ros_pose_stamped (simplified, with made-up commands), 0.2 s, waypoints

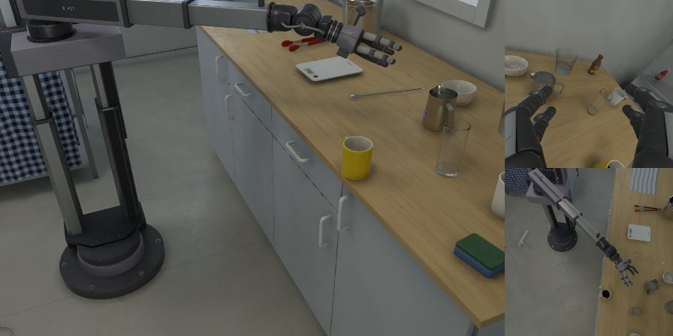R 761 855 275, 59 73 -34, 79 -42 45, 108, tips 18 -62 147, 18 62 147, -18 62 147, -18 -62 146. Camera 1824 69 792, -78 28 -56, 36 93 -4
pose: {position: {x: 0.7611, y: 0.8551, z: 0.2746}, orientation: {x: -0.629, y: -0.525, z: -0.562, w: 0.114}}
gripper: {position: 0.1084}
thumb: {thumb_x: 0.0184, thumb_y: -0.0622, thumb_z: 0.1467}
index: {index_x: 0.0184, index_y: 0.0621, index_z: 0.1469}
middle: {middle_x: -0.0184, middle_y: 0.0621, middle_z: 0.1469}
ring: {ring_x: -0.0184, ring_y: -0.0623, ring_z: 0.1465}

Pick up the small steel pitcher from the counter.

pose: {position: {x: 0.7479, y: 0.9132, z: 0.2799}, orientation: {x: -0.657, y: -0.479, z: -0.555, w: 0.175}}
gripper: {position: 0.1080}
thumb: {thumb_x: 0.0184, thumb_y: -0.0623, thumb_z: 0.1467}
index: {index_x: 0.0184, index_y: 0.0622, index_z: 0.1470}
middle: {middle_x: -0.0184, middle_y: 0.0622, middle_z: 0.1470}
ring: {ring_x: -0.0184, ring_y: -0.0620, ring_z: 0.1471}
